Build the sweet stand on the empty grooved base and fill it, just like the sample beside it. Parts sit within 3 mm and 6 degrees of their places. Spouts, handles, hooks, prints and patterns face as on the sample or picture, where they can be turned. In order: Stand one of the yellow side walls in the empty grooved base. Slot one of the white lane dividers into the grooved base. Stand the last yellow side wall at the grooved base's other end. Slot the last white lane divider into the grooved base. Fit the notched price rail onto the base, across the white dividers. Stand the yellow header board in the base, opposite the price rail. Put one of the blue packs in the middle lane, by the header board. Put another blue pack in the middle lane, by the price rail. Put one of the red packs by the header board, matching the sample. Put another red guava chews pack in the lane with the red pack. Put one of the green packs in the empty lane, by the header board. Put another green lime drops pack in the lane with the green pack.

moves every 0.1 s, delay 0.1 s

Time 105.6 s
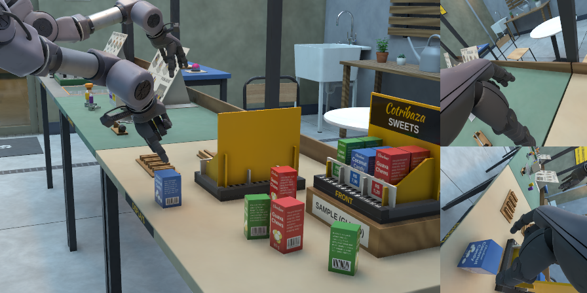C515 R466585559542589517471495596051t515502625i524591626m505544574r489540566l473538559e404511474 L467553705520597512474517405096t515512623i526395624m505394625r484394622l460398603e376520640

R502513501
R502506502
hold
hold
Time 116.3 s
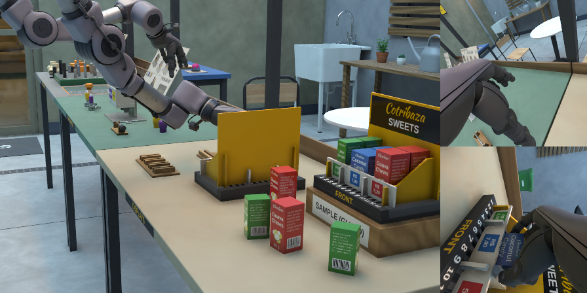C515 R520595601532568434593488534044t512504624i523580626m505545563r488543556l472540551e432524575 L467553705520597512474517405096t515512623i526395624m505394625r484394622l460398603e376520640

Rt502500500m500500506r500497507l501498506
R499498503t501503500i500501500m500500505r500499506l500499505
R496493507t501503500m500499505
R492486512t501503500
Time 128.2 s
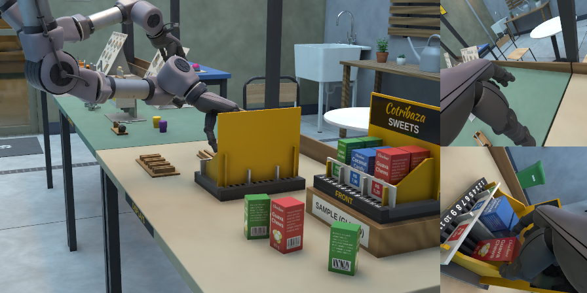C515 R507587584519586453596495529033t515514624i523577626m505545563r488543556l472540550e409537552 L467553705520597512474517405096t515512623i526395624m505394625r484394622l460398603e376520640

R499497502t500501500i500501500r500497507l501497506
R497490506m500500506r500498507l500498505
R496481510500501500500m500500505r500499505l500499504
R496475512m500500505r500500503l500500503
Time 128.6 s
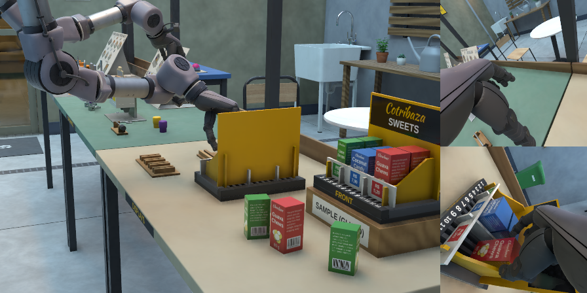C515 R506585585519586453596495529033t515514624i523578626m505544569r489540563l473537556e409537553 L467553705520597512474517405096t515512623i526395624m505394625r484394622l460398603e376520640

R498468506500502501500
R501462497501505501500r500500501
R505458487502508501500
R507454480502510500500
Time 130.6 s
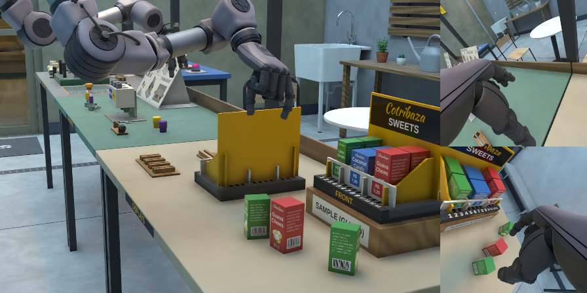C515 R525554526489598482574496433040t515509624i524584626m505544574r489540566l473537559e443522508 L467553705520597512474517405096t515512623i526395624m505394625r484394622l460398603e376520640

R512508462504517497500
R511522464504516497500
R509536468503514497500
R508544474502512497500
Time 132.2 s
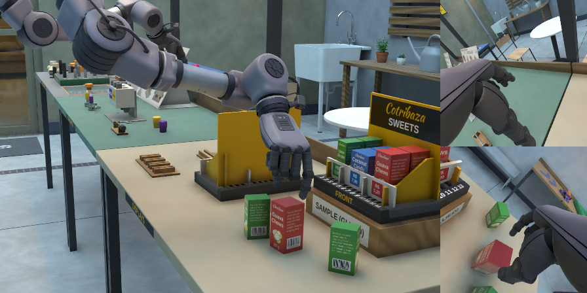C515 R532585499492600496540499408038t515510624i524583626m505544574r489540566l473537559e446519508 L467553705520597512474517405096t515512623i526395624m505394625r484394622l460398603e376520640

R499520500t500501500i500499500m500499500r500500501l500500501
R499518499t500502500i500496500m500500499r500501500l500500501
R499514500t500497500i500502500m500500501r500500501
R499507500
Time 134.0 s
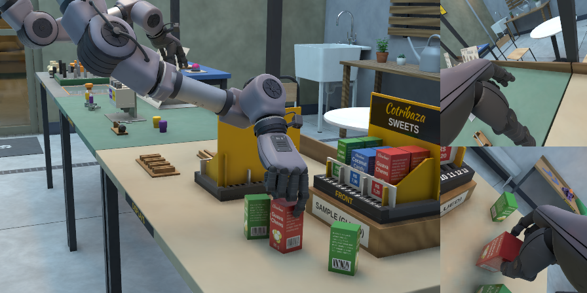C515 R532594499493600496540499408025t514518624i523573626m505544571r489540563l473537558e447521514 L467553705520597512474517405096t515512623i526395624m505394625r484394622l460398603e376520640

R501482499i499489498m500500497l500500498
R501472499m500500497r500500497l500500498
R501463499
R500454500m500500497r500501497l500501498
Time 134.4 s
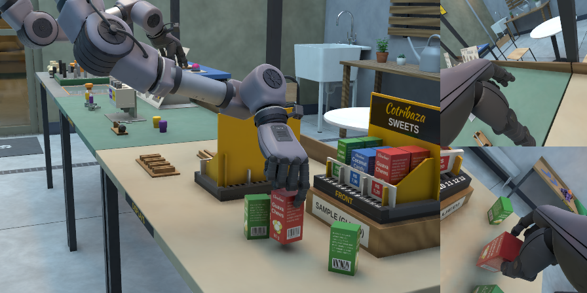C515 R532588499493600496540499408025t514519624i523573626m505544568r489540560l473537555e446520510 L467553705520597512474517405096t515512623i526395624m505394625r484394622l460398603e376520640

R501446500
R501443499m500500497r500501498l500501498
R501441499
R500442499
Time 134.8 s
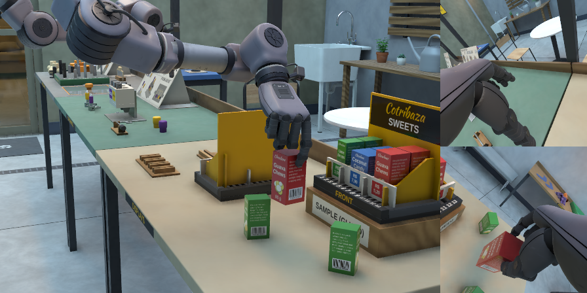C515 R532567499493600496540499408025t514519624i523573626m505544565r488541557l473538553e447512496 L467553705520597512474517405096t515512623i526395624m505394625r484394622l460398603e376520640

R501442500i499488497m500501499r500501499l500501499
R501442502
R499445506500498500500
R494464521500491500500
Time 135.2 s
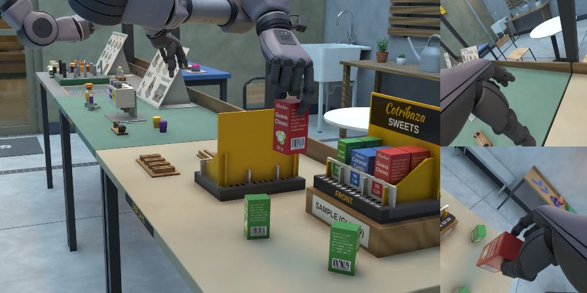C515 R532543499493600495540498408025t514519624i523573625m505544563r488542556l472539552e453494483 L467553705520597512474517405096t515512623i526395624m505394625r484394622l460398603e376520640

R489482537500484501500
R485497546501481501500
R485500546501481501500
R487500545500480500500
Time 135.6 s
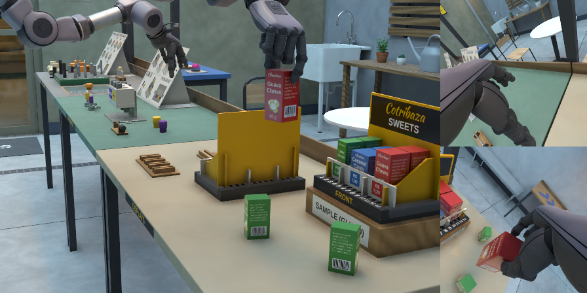C515 R528533512494600494557498418025t514519624i523573625m505545563r488542556l472539552e454489481 L467553705520597512474517405096t515512623i526395624m505394625r484394622l460398603e376520640

R487500546500480500500
R486500547500480500500
R486500545500481500500
R486500546500481500500
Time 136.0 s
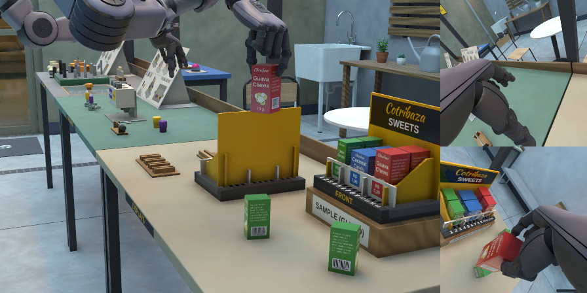C515 R522533531496600492578498438025t514519624i523573625m505545563r488542556l472539552e449510495 L467553705520597512474517405096t515512623i526395624m505394625r484394622l460398603e376520640

R486501545500481500500
R486501546501480500500
R486500546500480501500
R486500545500481500500
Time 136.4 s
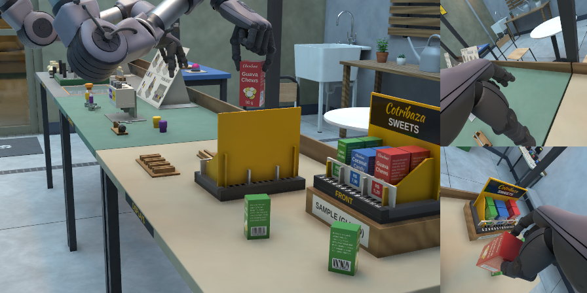C515 R517533551498600492592498462025t514519624i523573625m505545563r488542556l472539552e442525515 L467553705520597512474517405096t515512623i526395624m505394625r484394622l460398603e376520640

R486500545500481500500
R486500545500480500500
R487500544500480500500
R486500546501480500500
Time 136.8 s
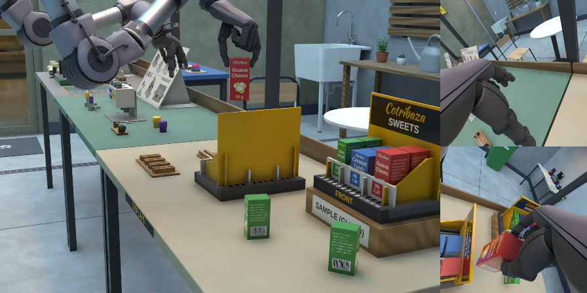C515 R511533569500600491599499489025t514519624i523573625m505545563r488542556l472539552e434532536 L467553705520597512474517405096t515512623i526395624m505394625r484394622l460398603e376520640

R486501545501481500500
R486505543500481500500
R488513540500483500500
R492531526500489501500
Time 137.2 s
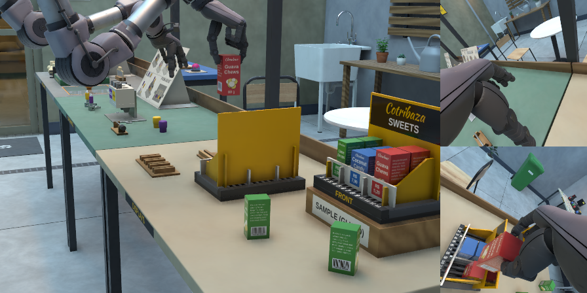C515 R506534588503600492598498518025t514519624i523573625m505545563r488542556l472539552e425534554 L467553705520597512474517405096t515512623i526395624m505394625r484394622l460398603e376520640

R497548510
R499556499501499500500
R499557498
R500553499
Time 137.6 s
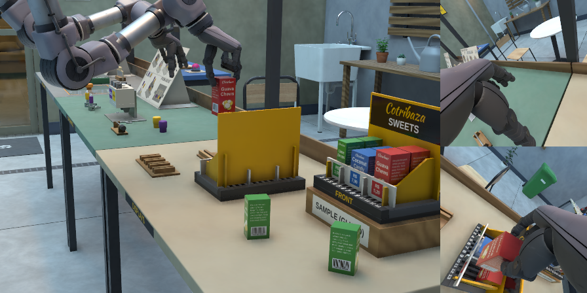C515 R504551595503600492596499528025t515519624i523573625m505545563r488542556l472539552e416536554 L467553705520597512474517405096t515512623i526395624m505394625r484394622l460398603e376520640

R500548499
R500537499
R500524499
R501512499
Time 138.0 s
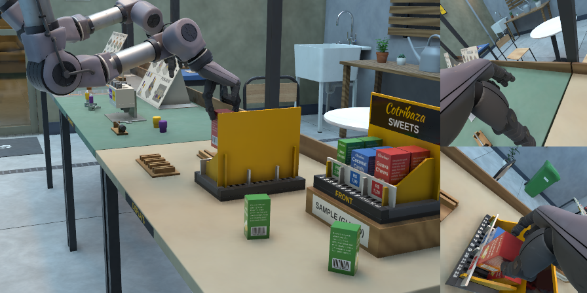C515 R503571595503600492596499528025t515519624i523573625m505545563r488542556l472539552e412538549 L467553705520597512474517405096t515512623i526395624m505394625r484394622l460398603e376520640

hold
R500500500
hold
R500500499
R500501493499501500500
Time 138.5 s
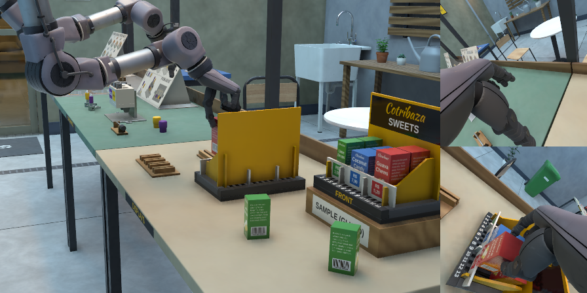C515 R504574595503600493596499527025t515519624i523573625m505545563r488542556l472539552e411538548 L467553705520597512474517405096t515512623i526395624m505394625r484394622l460398603e376520640

R499502488
R498505491500501500500
R499509496
R500514500
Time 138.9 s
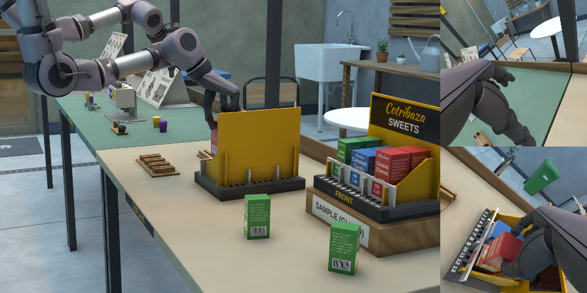C515 R503575592503600492596499526025t515519624i523573625m505545563r488542556l472539552e411538545 L467553705520597512474517405096t515512623i526395624m505394625r484394622l460398603e376520640

R500517500
R500519500
R500519500
R500517500
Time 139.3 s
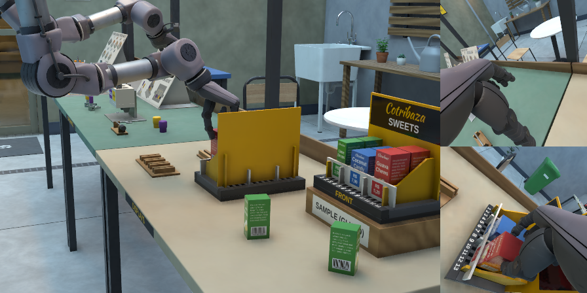C515 R503582592503600492597499526025t515519624i523573625m505545563r488542556l472539552e410538545 L467553705520597512474517405096t515512623i526395624m505394625r484394622l460398603e376520640

R500512500
R500506500
hold
hold
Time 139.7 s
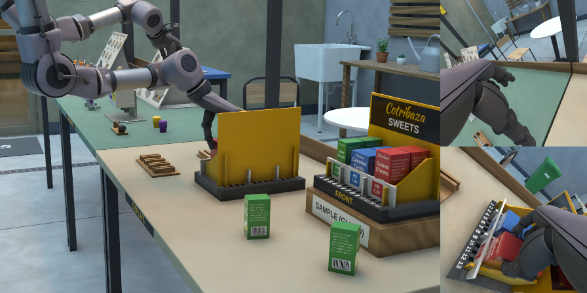C515 R503587592503600492597499526025t514519624i523572625m505545563r488542556l472539552e410538545 L467553705520597512474517405096t515512623i526395624m505394625r484394622l460398603e376520640

R500499500500500499500t503512499r500501500l500501499
hold
R501499500500500499500
hold
R500501500
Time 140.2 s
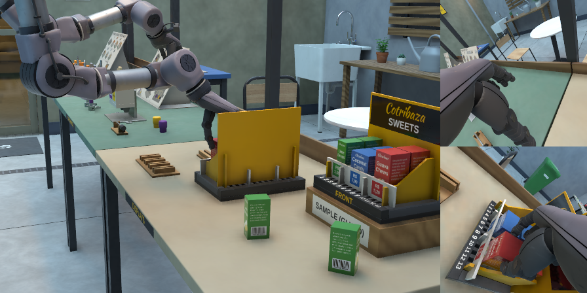C515 R503587592504600492597498526025t515518625i523572625m505545563r488543556l472540551e410538545 L467553705520597512474517405096t515512623i526395624m505394625r484394622l460398603e376520640

R500502500
hold
hold
R499502500
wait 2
R499500500
R499499499499500500500
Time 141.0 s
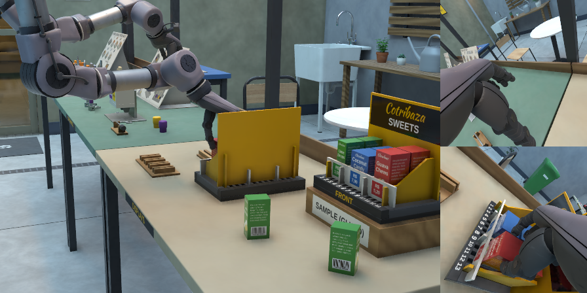C515 R504587592505600492596497526025t515518625i523572625m505545563r488543556l472540551e410538545 L467553705520597512474517405096t515512623i526395624m505394625r484394622l460398603e376520640

hold
R499500500
R499502500
R500503500
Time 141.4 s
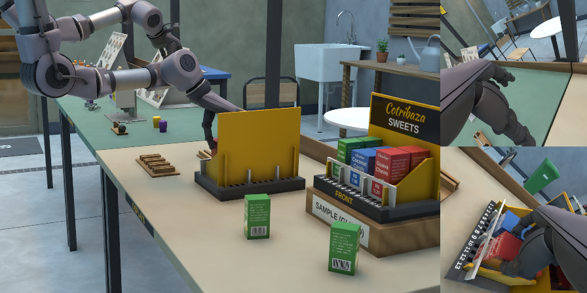C515 R503587592505599491596498526025t515518625i523572625m505545563r488543556l472540551e409538545 L467553705520597512474517405096t515512623i526395624m505394625r484394622l460398603e376520640

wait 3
Rt501506499i500494499
Rt500499500i500499500
Ri500501500
Rt500499500
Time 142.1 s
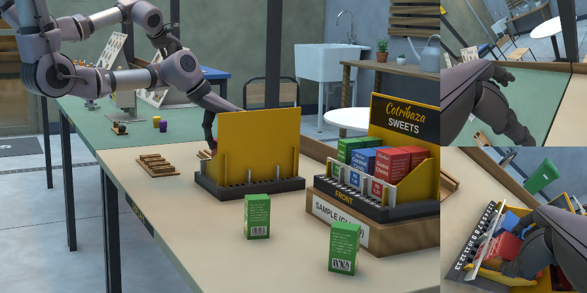C515 R503587592505599491596498526027t515517625i523573625m505545563r488543556l472540551e409538545 L467553705520597512474517405096t515512623i526395624m505394625r484394622l460398603e376520640

Ri500501500
Rt500499500i500501500
Rt500496500i500504500
Ri500504500
